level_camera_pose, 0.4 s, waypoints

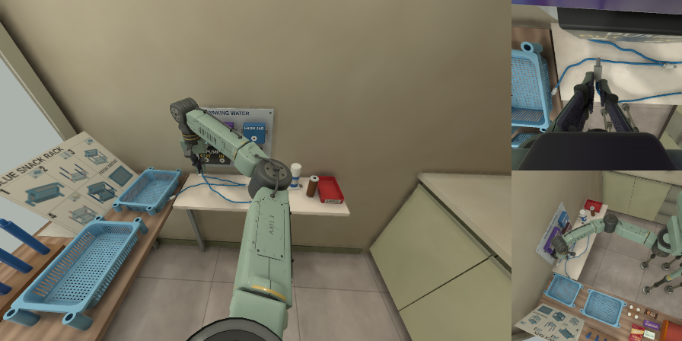R -227 441 584, 0 100 8, 100 0 -1, 8. Base. Head -16 38. Camera 561, 0 62 79, 100 0 0
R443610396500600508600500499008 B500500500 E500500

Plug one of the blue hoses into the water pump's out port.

R443610397500600507600500498000
